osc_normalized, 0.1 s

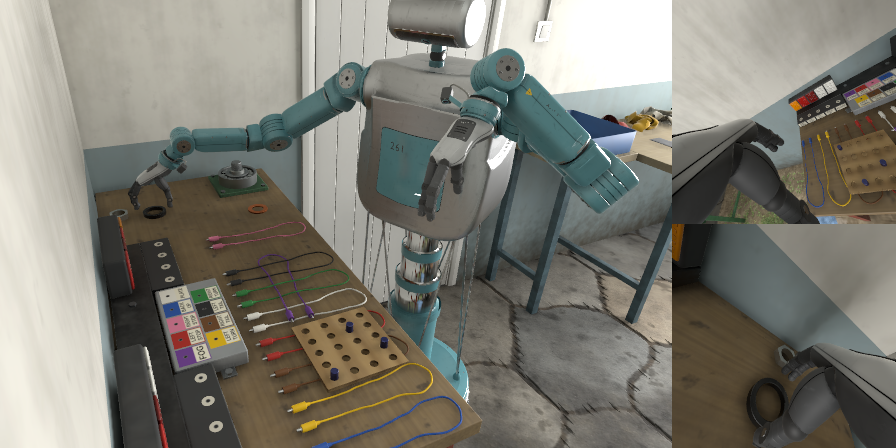R 480 -678 884, 1 -2 -100, 76 -65 2, 80, tips 15 -1 124, 21 95 125, 4 94 125. L 489 265 1215, 0 0 -100, -100 0 0, 96, tips 15 12 123, 21 -106 124, 4 -106 125. Base. Camera 1197 582 1578, -69 -53 -49, -62 78 3

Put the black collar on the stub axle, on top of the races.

[0.000, 0.000, -0.036, 0.000, 0.000, 0.000, -0.67, 0.000, 0.000, 0.000, 0.000, 0.000, 0.000, 0.000, 0.000, 0.000, 0.000, 0.000, 0.000, 0.000, 0.000, 0.000, -1.00, 0.000, 0.000, 0.000, 0.000, 0.000, 0.000, 0.000, 0.000, 0.000, 0.000, 0.000, 0.000]
